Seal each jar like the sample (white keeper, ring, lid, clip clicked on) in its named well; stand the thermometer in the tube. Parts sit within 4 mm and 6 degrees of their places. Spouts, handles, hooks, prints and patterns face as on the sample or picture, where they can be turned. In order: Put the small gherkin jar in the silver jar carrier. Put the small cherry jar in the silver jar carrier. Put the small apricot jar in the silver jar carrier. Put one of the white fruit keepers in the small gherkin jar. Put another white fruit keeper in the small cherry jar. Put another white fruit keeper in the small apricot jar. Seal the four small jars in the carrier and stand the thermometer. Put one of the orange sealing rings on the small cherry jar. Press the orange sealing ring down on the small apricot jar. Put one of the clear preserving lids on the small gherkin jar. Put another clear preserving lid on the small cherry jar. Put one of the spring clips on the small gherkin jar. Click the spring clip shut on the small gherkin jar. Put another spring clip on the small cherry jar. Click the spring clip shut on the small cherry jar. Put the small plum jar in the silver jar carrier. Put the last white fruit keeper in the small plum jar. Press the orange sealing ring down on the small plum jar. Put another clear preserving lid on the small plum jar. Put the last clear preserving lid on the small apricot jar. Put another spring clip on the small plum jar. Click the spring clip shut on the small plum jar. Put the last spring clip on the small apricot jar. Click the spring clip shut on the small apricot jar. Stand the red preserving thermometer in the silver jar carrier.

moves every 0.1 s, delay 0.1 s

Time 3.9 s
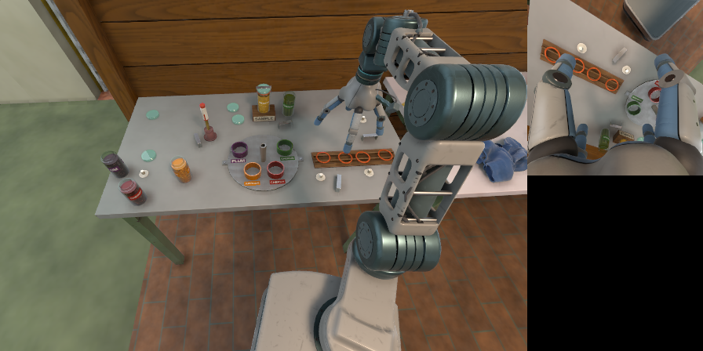C556 R564629385500600500402500522161t500407658i593500658m500593658r407500658e564552314

hold
B505500502
B517500507
B533500515
B545501521
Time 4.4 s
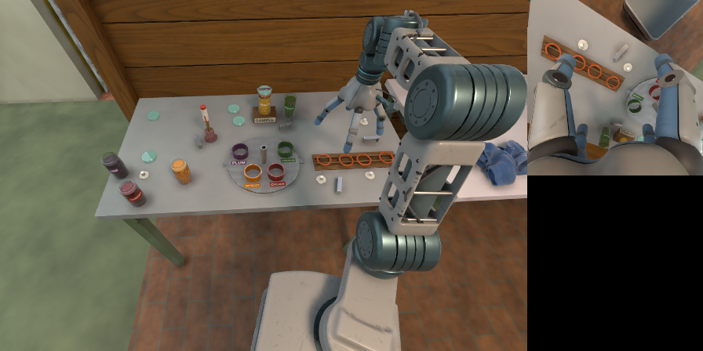C555 R565628385500600500402500522161t500407658i593500658m500593658r407500658e564552314

B551501524
R499500500 B551501522
B544501518
B532501514
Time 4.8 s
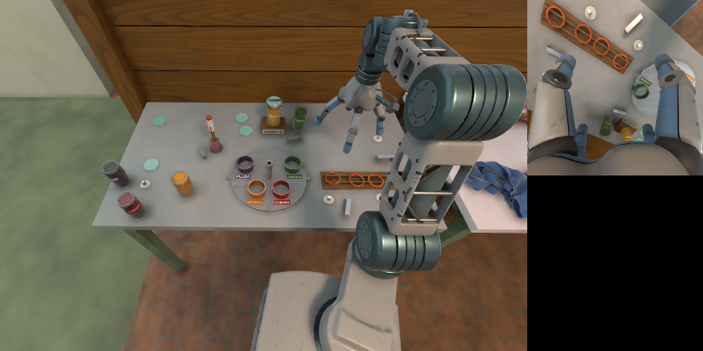C556 R564629385500600500402500522161t500407658i593500658m500593658r407500658e563552313

B516500506
B509500504
B517500511
B532501522
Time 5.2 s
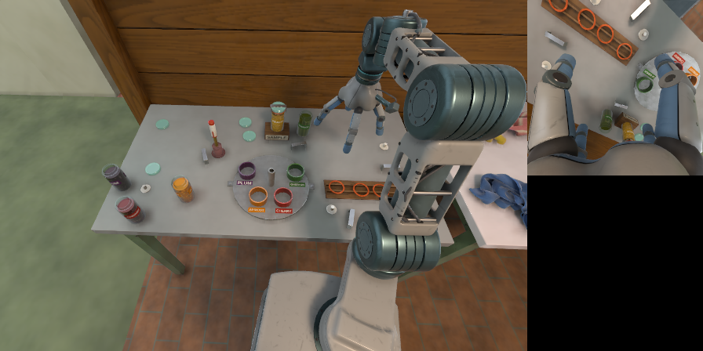C555 R564628386500600501402500522161t500407658i593500658m500593658r407500658e564552315

B545501532
B552502537
B555502539
B553502537
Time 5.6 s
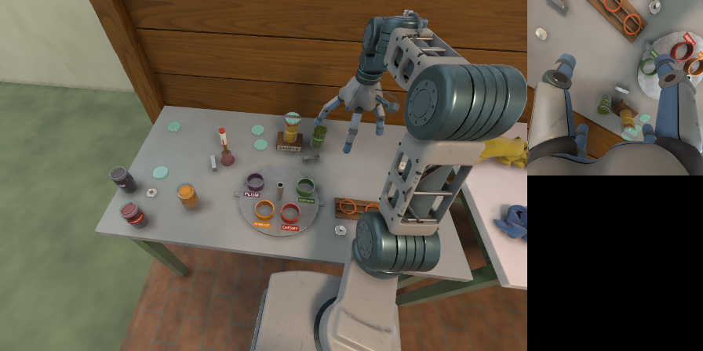C556 R564629385500600500402500522161t500407658i593500658m500593658r407500658e563552314

B547502531
B536501523
B521501512
R501499498
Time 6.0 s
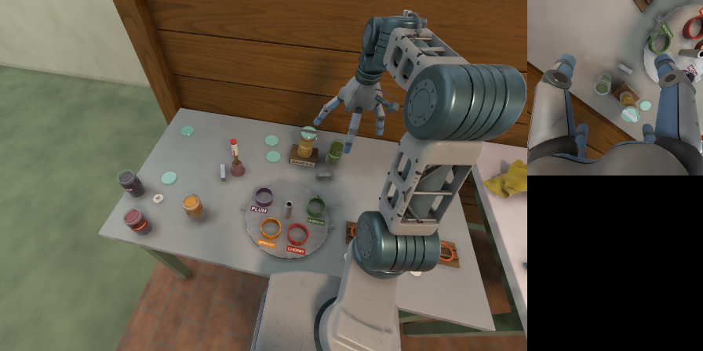C556 R564629385500600500402500522161t500407658i593500658m500593658r407500658e563552313

hold
hold
R500500501
hold
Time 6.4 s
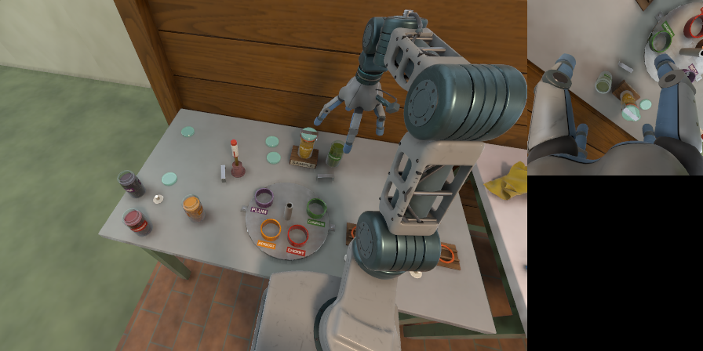C556 R565629385500600500402500522161t500407658i593500658m500593658r407500658e564552314

hold
hold
hold
R501497502t500509500i491500500m500491500r509500500 B500500500
R501495503t500512500i488500500m500488500r512500500
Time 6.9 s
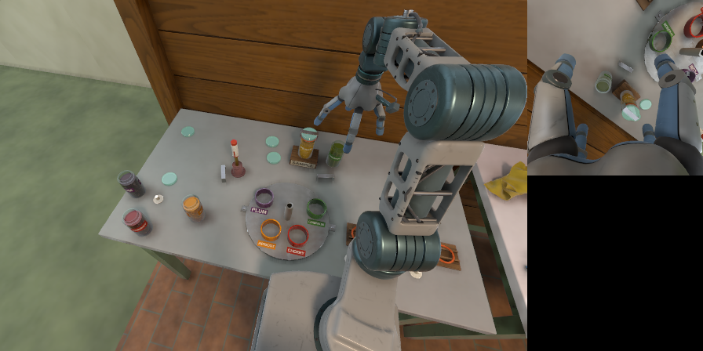C556 R565629385500600500402500522161t500407658i593500658m500593658r407500658e564552314

R502501505500502500500t500511500i489500500m500489500r511500500
R502508507500504500500t500511499i490500499m500490499r510500499
R502512508500507500500t500511500i489500500m500489500r511500500
R502513507500510500500t500511500i489500500m500489500r511500500
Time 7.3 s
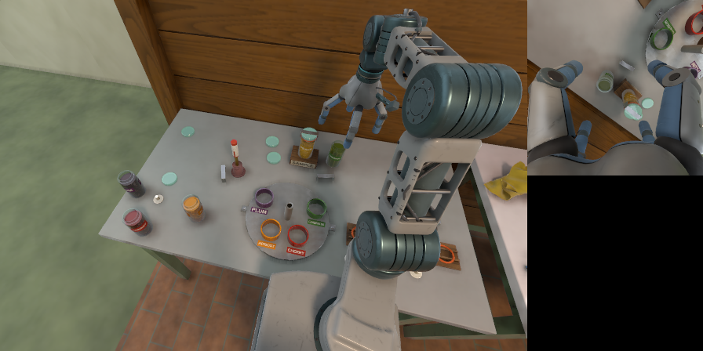C556 R565630388500600500403500526136t500423658i578500658m500578658r422500658e564553317

R502513506500512500500t500512500i489500500m500489500r511500500
R502513506500512500500t500511500i489500500m500489500r511500500
R501513506500512500500t500511500i489500500m500489500r511500500
R502513506501512500500t500512500i489500500m500489500r511500500
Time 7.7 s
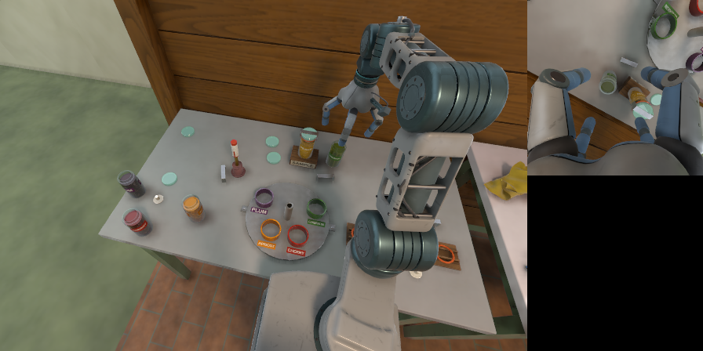C556 R566635390500600499409500542108t500438658i565500658m500565658r435500658e563555321

R502513505501511500500t500512500i489500500m500489500r511500500
R502513505500511500500t500510500i488500500m500488500r512500500
R501513506500512500500t500505500i490500500m500490500r510500500
R502513506500512500500t500503500i495500500m500495500r505500500
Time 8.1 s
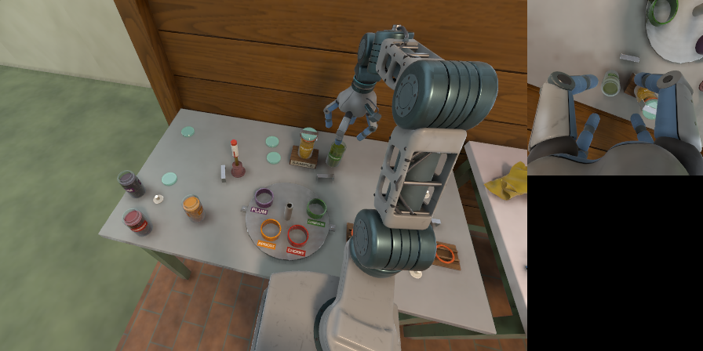C556 R567641393500600500418500557082t500451658i552500658m500552658r448500658e563557324

R502513505500512500500t500503499i497500499m500497499r503500499
R502513505500512500500t500508499i490500498m500490498r510500498
R501513505500512500500t500499500i498500500m500498500r502500500
R501513505500511500500t500498500
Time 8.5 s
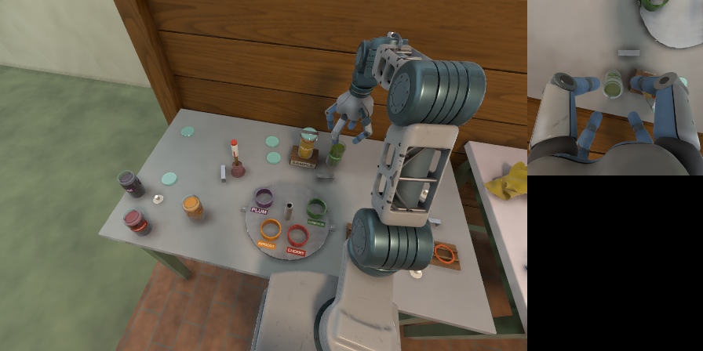C556 R567646395500600500428500569072t500456657i546500657m500546657r454500657e563558327

R501513505501511500500
R502514504501511499500t500499500m500502500r498500500
R502514503500510500500
R501513502500508500500
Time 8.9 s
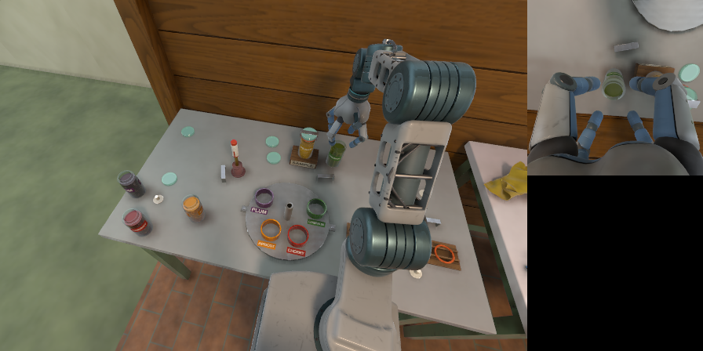C556 R568652397500600500441500581073t500454657i546500658m500546658r454500658e563560330

hold
R500502500
hold
hold
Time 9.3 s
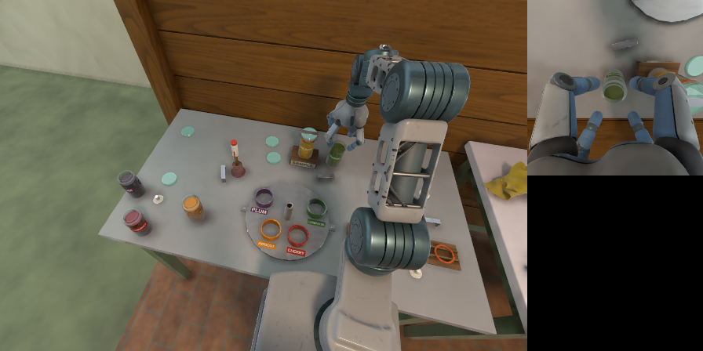C556 R568655397500600500447500585074t500454657i546500658m500547657r453500657e563561332

R501507500t500504500i495500500m500495500r505500500
R501514500
R501519500t500504500i495500500m500495500r505500500
R501520500t500504500i495500500m500495500r505500500
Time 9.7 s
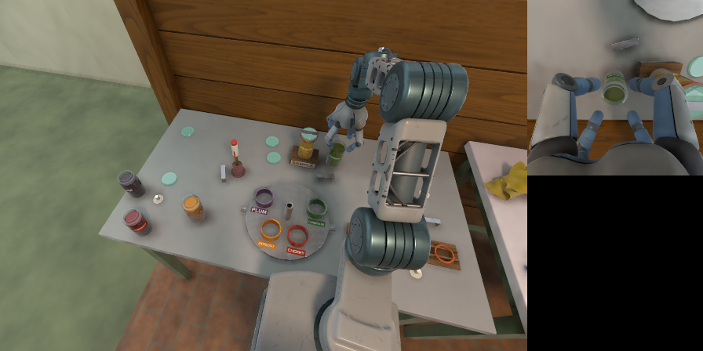C556 R569658398500600500447500585068t500456657i543500658m500544657r456500657e563562333

R501520500t500504500i495500500m500495500r505500500
R500517500t500504500i495500500m500495500r505500500
R500510500t500504500i495500500m500495500r505500500
Rt500504500i495500500m500495500r505500500
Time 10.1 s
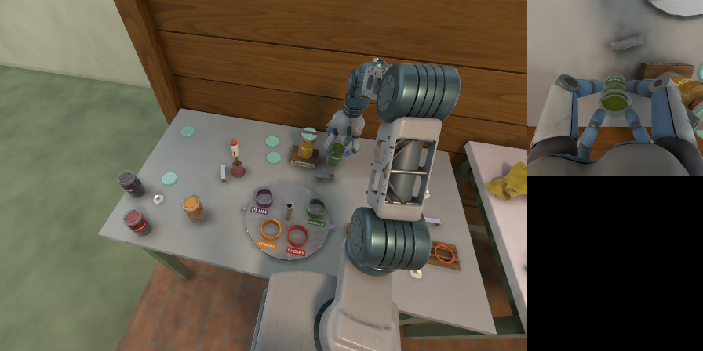C556 R569667397500600500446500584057t500462657i537500658m500537657r463500657e563565336

Rt500501500i500500499m500495500r505500500
Rt500499500i501500500m500495500r499500500
Rt500505498i490500497m500493497r508500497
R500498499t500512496i480500493m500485494r516500494
R500489499t500516494i474500489m500478490r524500490
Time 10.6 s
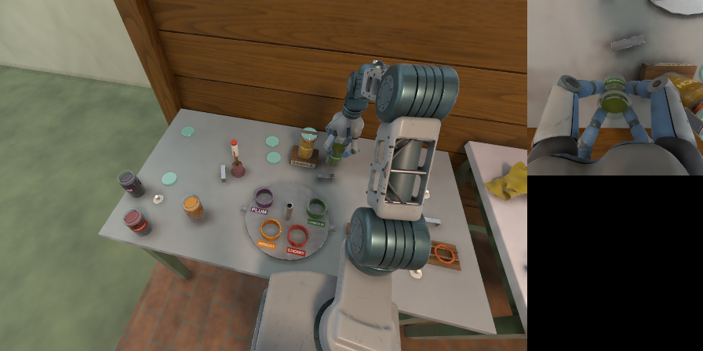C556 R569667397500600500446500584050t500464657i535500657m500533657r466500657e563565336

R498477496t500515495i476500490
R494466487500497500500
R488462474500494500500
R483470462500493500500
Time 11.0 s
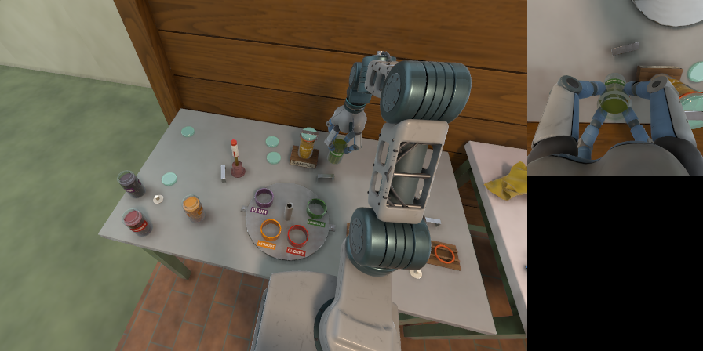C556 R567657394500600500444500583049t500465656i534500657m500532657r466500657e563561331

R480482453500493500500
R478493449499493500500
R477499447499492500500
R476501447499492500500
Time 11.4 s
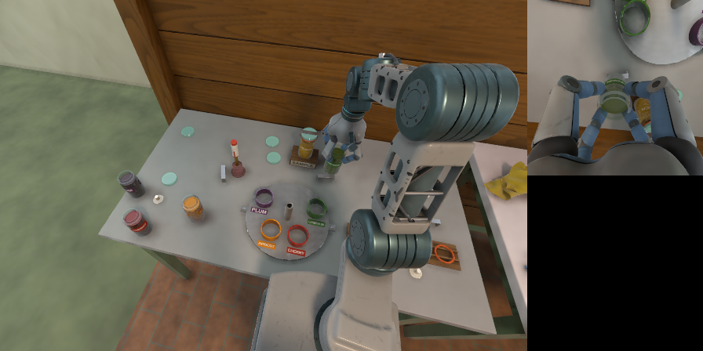C556 R557651371500600501435500576049t500465656i534500657m500532657r466500657e559550308

R477502448499493500500
R478504449499493501500
R479506452499493501500
R483509462499494500500
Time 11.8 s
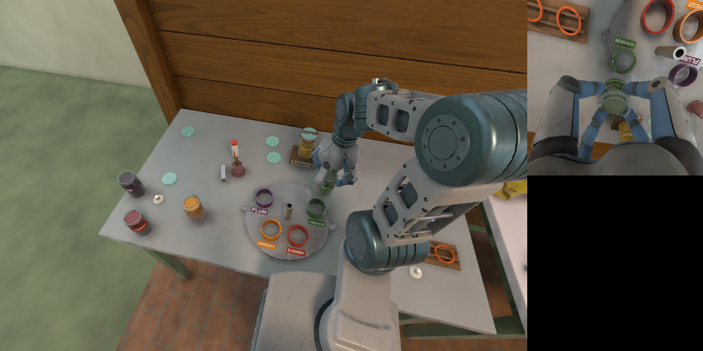C556 R548653350500600501427499568049t500465656i534500657m500532657r466500657e559548290

R488511474e504501488
R493507487
R498502496499499501500
hold
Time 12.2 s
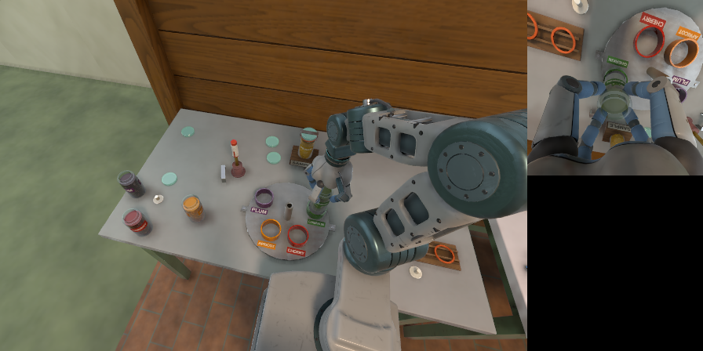C556 R545656343500600501425500566049t500465656i534500657m500532657r466500657e560548286

hold
R501502500
R501506499
R500508499e503500508
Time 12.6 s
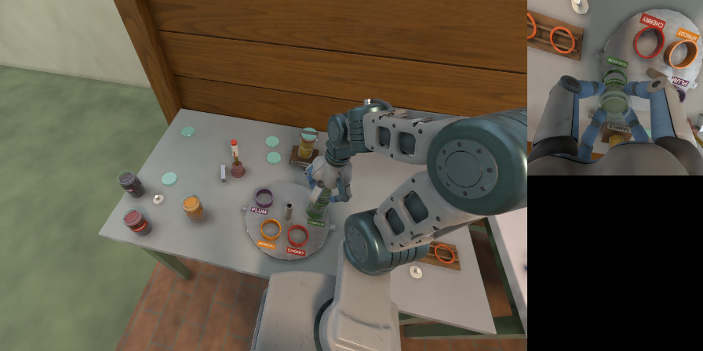C556 R545657343500600500425500566049t500465656i534500657m500532657r466500657e560548287

R500509500e504500511
R500512501500499500500e503500514
R500515500e502501516
R500513500i477499491r522499491e501501513
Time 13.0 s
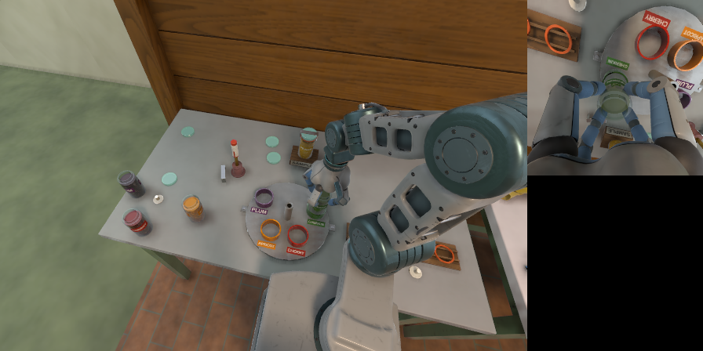C556 R545662343500600500424500565049t500465656i534500657m500532657r466500657e561547292

R500509499i477499491r522499491e501501509
Ri477499491r522499491
Ri477499491r522499491
R500499500i477499491r522499491
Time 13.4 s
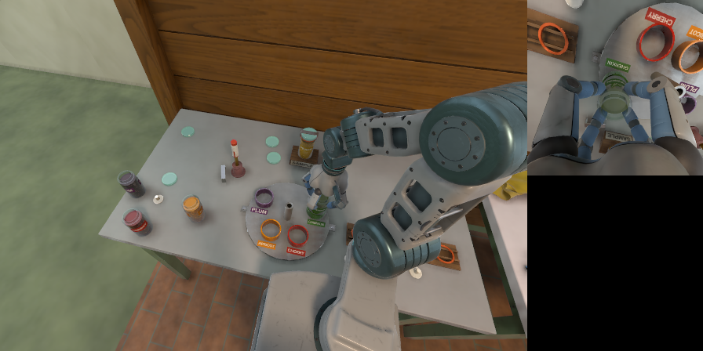C556 R545666343500600500424500565049t500465656i534500657m500532657r466500657e561548296

Ri477499491r522499491
R501500500t500511497i482499494m500484494r517499494
Rt500504499i494500498m500494498r506500498
Rt500499500i501500500m500501500r499500500
Rt500497500i503500500m500503500r497500500
Rt500495500i505500500m500505500r495500500
Rt500489500i512500500m500513500r488500500
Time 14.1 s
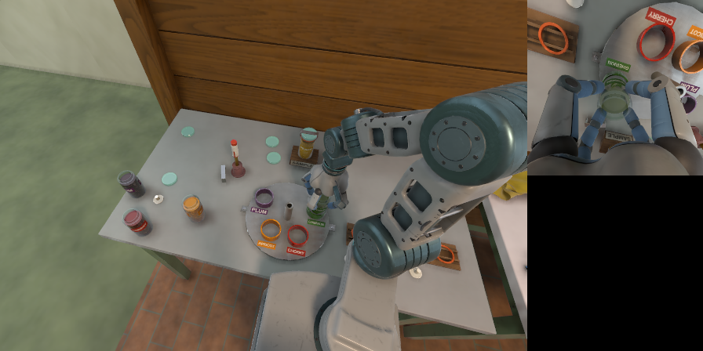C556 R545665343500600500424500565056t500461657i538500657m500536657r463500657e561548296

Rt500492500i510500500
Ri506500500m500508500r493500500
hold
Rt500500501
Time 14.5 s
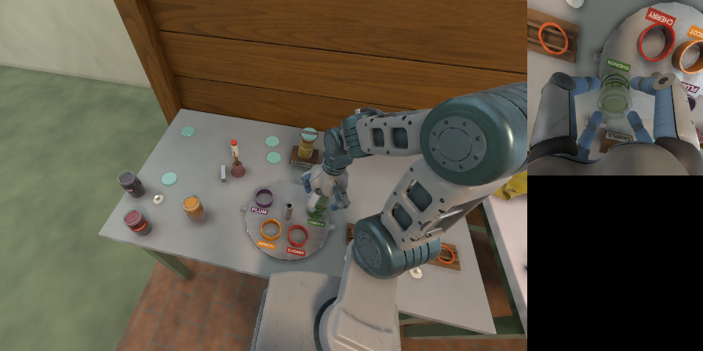C556 R545665343500600500424500565075t500453658i547500658m500547657r453500657e561548296

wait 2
R499497500
R498487500e508500491
R494477499e513500484
R482470498e512500484
R467469497e505500490
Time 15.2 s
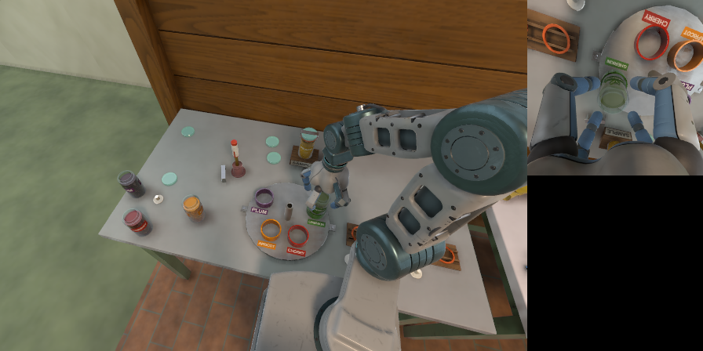C556 R543659342500600500424500565075t500453658i547500658m500547657r453500657e565548290

R454478495
R447488494
R444495494499499500500
R443499494
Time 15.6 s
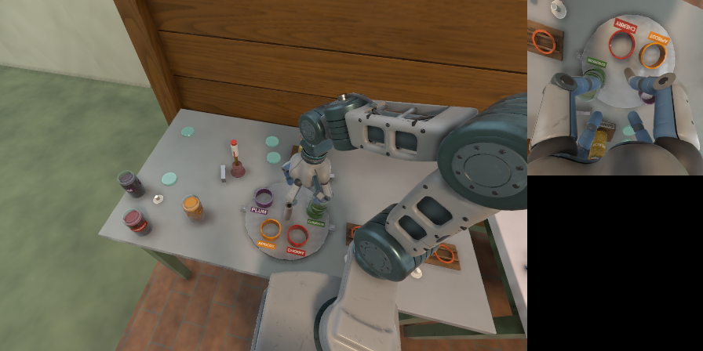C556 R524650340500600500424500565075t500453658i547500658m500547657r453500657e559548292

R444501493500499500500
R444500493
R444500494
R444500494500499501500
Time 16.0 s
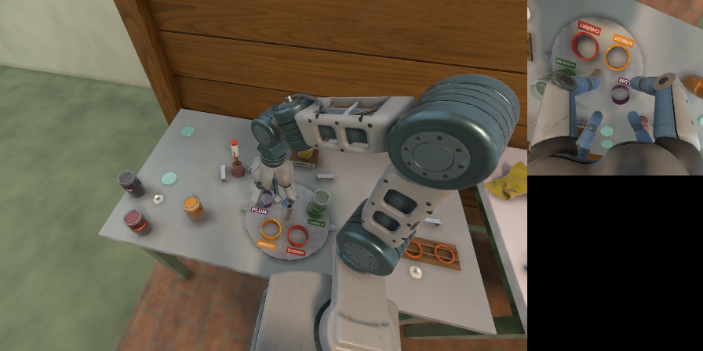C556 R500650337501600500423501564075t500453658i547500658m500547657r453500657e545548298

R444501494
R444500494
R444500494
R445500493500499501500
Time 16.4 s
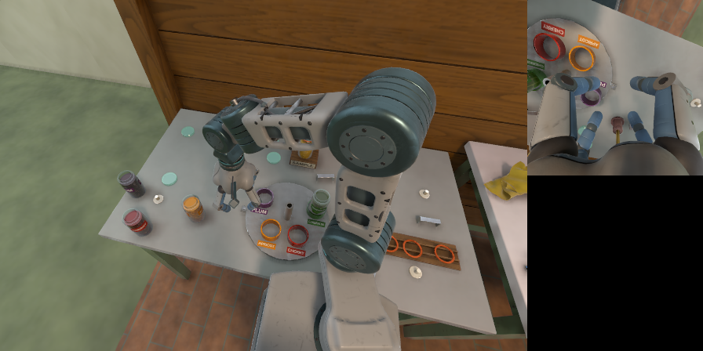C556 R476651335501600500423501564075t500453658i547500658m500547657r453500657e527550303

R445501493
R444501494
R444500494
R444500494501499501500
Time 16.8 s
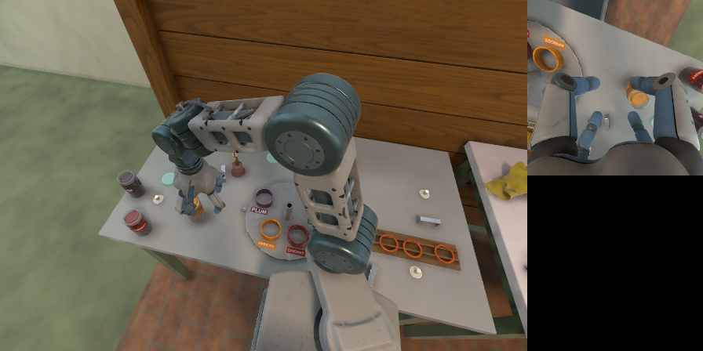C556 R452651332500600499422501563075t500453658i547500658m500547657r453500657e508555304

R445500493
R445501493
R444501494500499500500
R444501494
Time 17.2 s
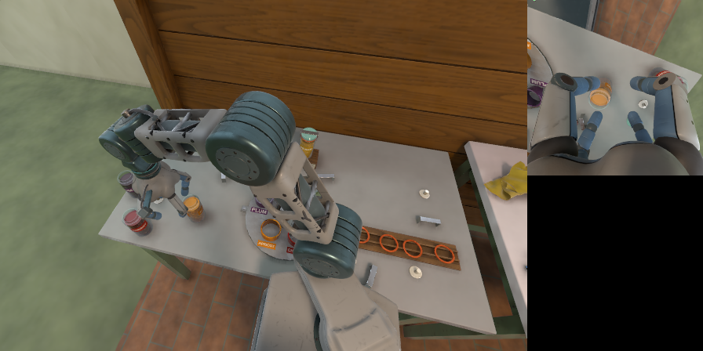C556 R428651329500600500422501562075t500453658i547500658m500547657r453500657e489563304

R445502494
R448504494
R459508495
R472511497
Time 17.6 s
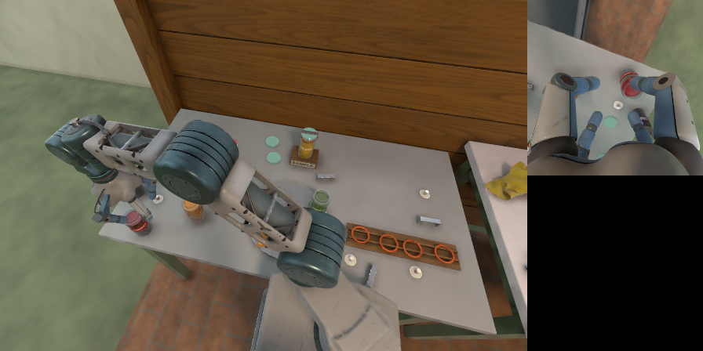C556 R408652326501600499421501562075t500453658i547500658m500547657r453500657e474572303

R486507499
hold
hold
hold
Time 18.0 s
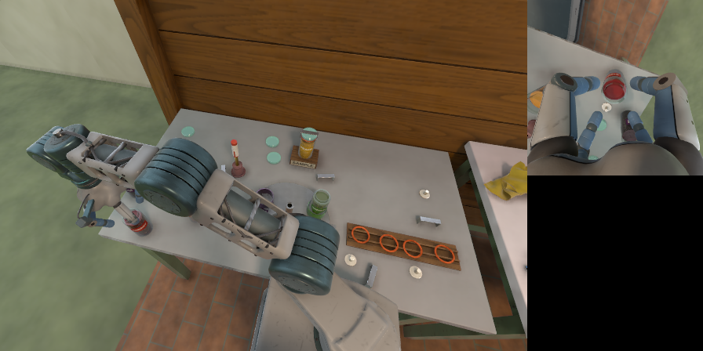C556 R401655325501600500421501562075t500453658i547500658m500547657r453500657e467578302

hold
hold
R501506500t500506500i495500500m500495500r505500500
R502513500
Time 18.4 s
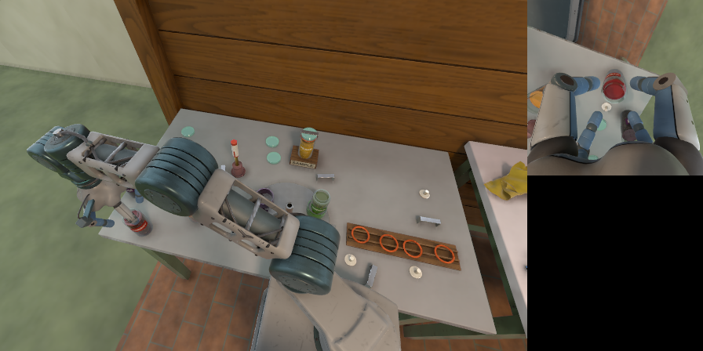C556 R401656325500600500421500562073t500455658i546500658m500546657r454500657e467578302

R501519501t500506500i495500500
R501520501t500506500i495500500m500495500r504500500
R501519500t500506500i495500500r504500500
R501516500t500506500i495500500m500496500r504500500
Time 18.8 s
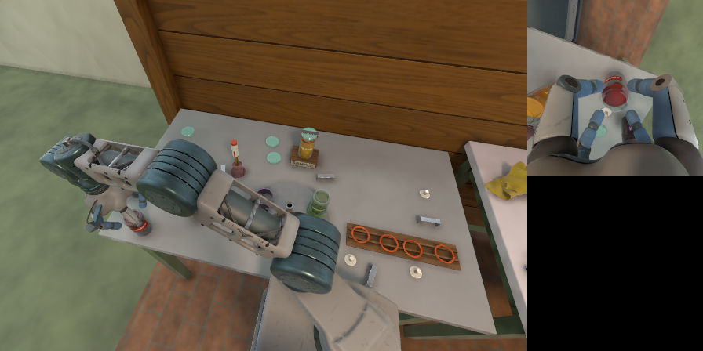C556 R401664325501600500421501562058t500463658i539500658m500540657r460500657e467580302

R500509500t500506500i495500500m500496500r504500500
R500503500t500503500i495500500m500496500r504500500
Rt500500499i499500500m500496500r504500500
Rm500501500r504500500
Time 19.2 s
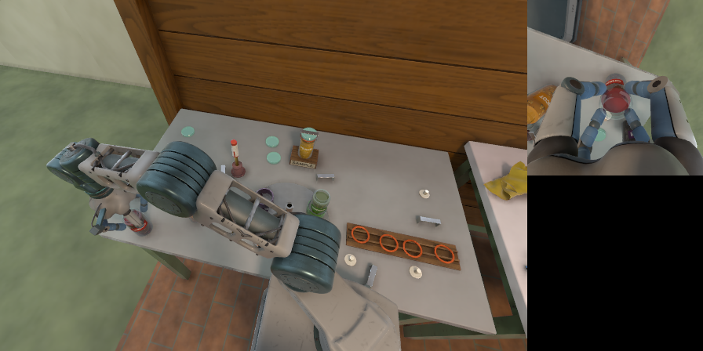C556 R401666325500600500421500562052t500466658i536500658m500537657r464500657e466581303

R500501500r504500500
R500499499t500505499i493500498m500494499r504500499
R500490499t500511497i484500495m500485495r513500495
R500477499t500516494i476500490m500477491r521500491
R500461500500503501500t500515494i476500490m500477491r523500490
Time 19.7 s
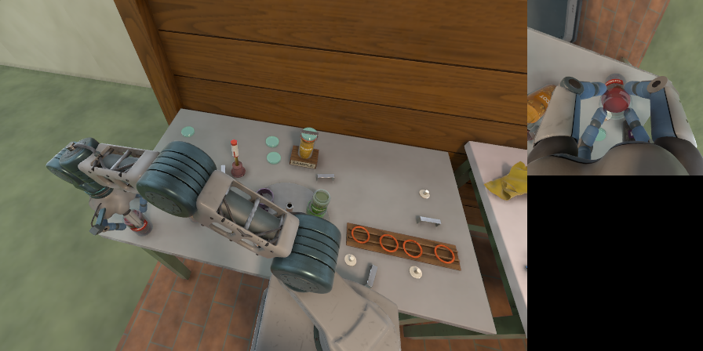C556 R401664325501600500421501562049t500468657i534500657m500536657r466500657e467580302

R501450500500507501500r522500491
R506446500500508500500
R512448499500508499500
R525455499500509500500
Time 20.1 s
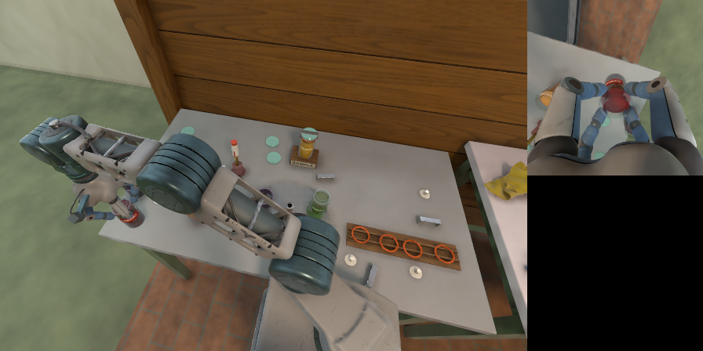C556 R403644325500600500427500569048t500468657i534500657m500535657r467500657e471572300

R538465498500509500500
R549480497500509500500
R552492496500509499500
R554501497500508499500
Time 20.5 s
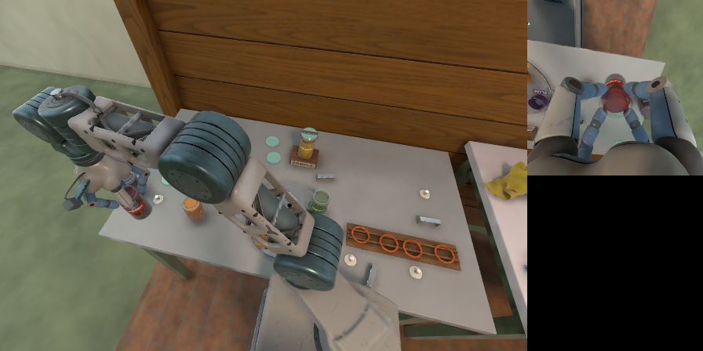C556 R419632324499600500437499578048t500468657i534500657m500535657r467500657e489559299

R554505497499508499500
R555506496499509500500
R554506496500509500500
R554506496500508499500
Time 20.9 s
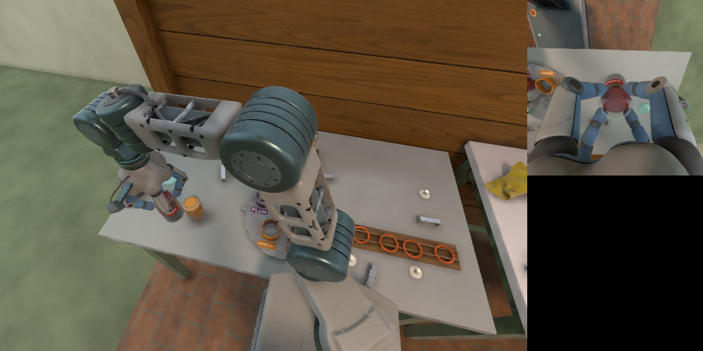C556 R442635323499600500448499585048t500468657i533500657m500535657r467500657e510551297

R553506497499508499500
R553505497499509499500
R554505497499509499500
R554506496500509500500
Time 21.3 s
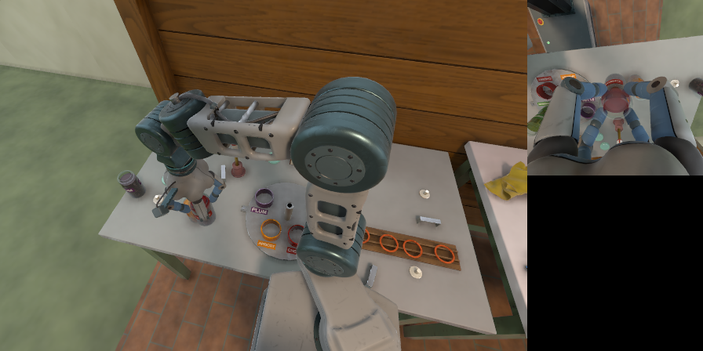C556 R464638322499600500459500591048t500468657i533500657m500535657r467500657e530548294

R554506496500508500500
R554506497500508499500e545501491
R553506497499509499500
R553506497499509499500
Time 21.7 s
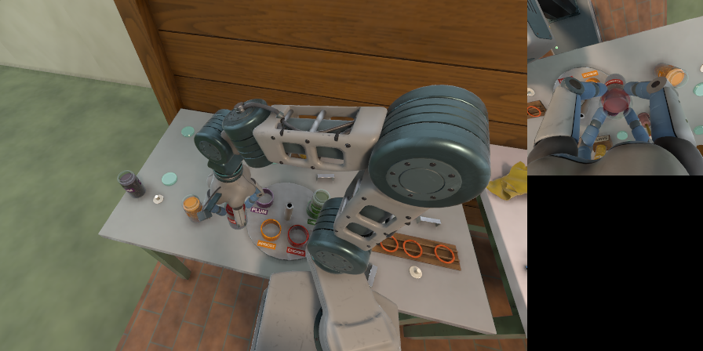C556 R487641321499600501471499596048t500468657i533500657m500535657r467500657e550548289

R553506496500509499500e544504487
R553507496500509499500e545503489
R554509497499508500500m499477491e542502489
R550513497499508500500m499477491e535500489
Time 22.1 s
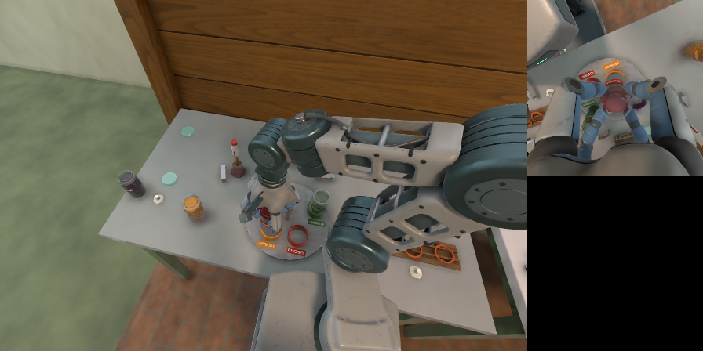C556 R510644319500600500484500599048t500468657i533500657m500535657r467500657e568549284

R544518497500508500500m499477491e526498491
R531521498500506499500m499477491e512496497
R518520499500504499500m499477491e500496503
R507513499m499477491e497497504
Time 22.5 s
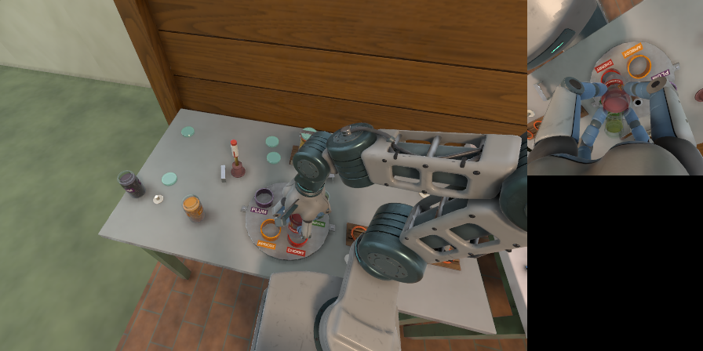C556 R526653318500600500493500600048t500468657i533500657m500535657r467500657e574548283

R502504500500501500500m498477491e499499502
Rm498477491
Rm498477491
R499499500m498477491
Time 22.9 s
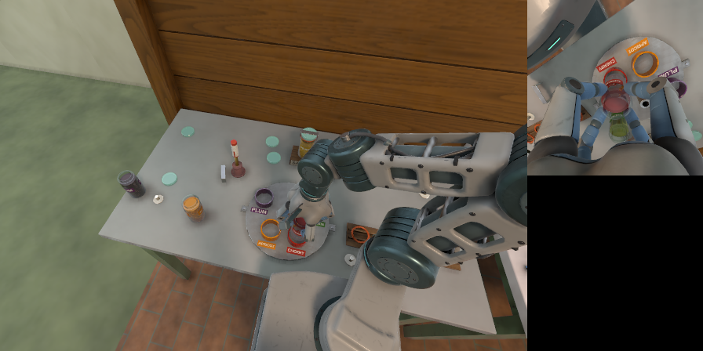C556 R527655318500600500495500600048t500468657i533500657m500535657r467500657e574548283

R499502499m498477491
R499505499500501500500m498477491
R499507499m498477491
R500509500500501500500m498477491
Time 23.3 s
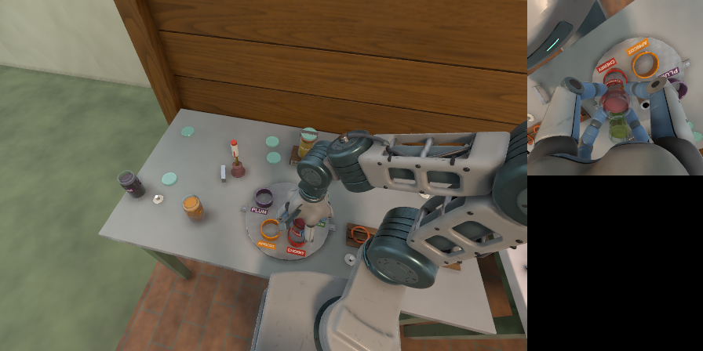C556 R527657318500600500496500600048t500468657i533500657m500535657r467500657e573548284

R500512500m498477491
R500515500m498477491
R500513499m498477491
R501509500m498477491r521500492
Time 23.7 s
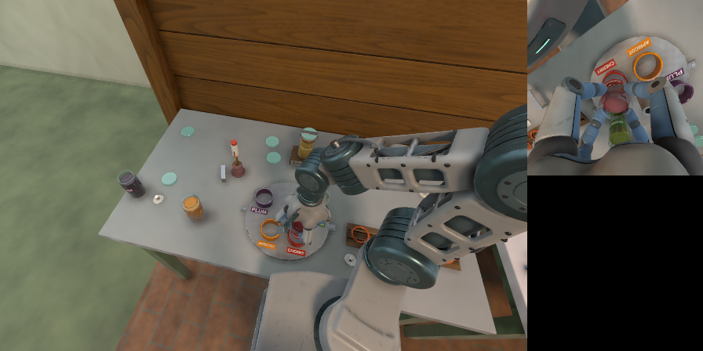C556 R527663318500600500496500600048t500468657i533500657m500535657r467500657e568548287

Rm498477491
R500500500m498477491
Rm498477491
Rm498477491
